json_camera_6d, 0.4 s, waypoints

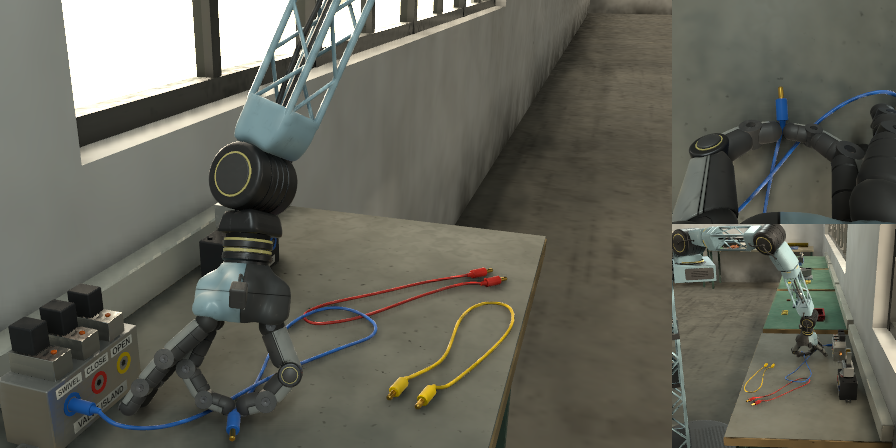R -121 221 851, -7 99 -11, -100 -8 0, 1, tips 0 -15 158, 30 115 165, 0 9 160, -30 116 164. Camera 514, 0 -94 -34
{"arm": {"position": [-0.121, 0.221, 0.851], "rotation": [0.013, -0.109, -0.994, -0.997, -0.075, -0.005], "gripper": 0.001, "thumb": [0.000, -0.015, 0.158], "index": [0.030, 0.115, 0.165], "middle": [0.000, 0.009, 0.160], "ring": [-0.030, 0.116, 0.164]}}

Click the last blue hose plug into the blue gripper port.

{"arm": {"position": [-0.121, 0.192, 0.847], "rotation": [0.013, -0.110, -0.994, -0.997, -0.074, -0.005], "gripper": 0.000, "thumb": [0.000, -0.012, 0.157], "index": [0.030, 0.102, 0.173], "middle": [0.000, 0.003, 0.157], "ring": [-0.030, 0.103, 0.172]}}
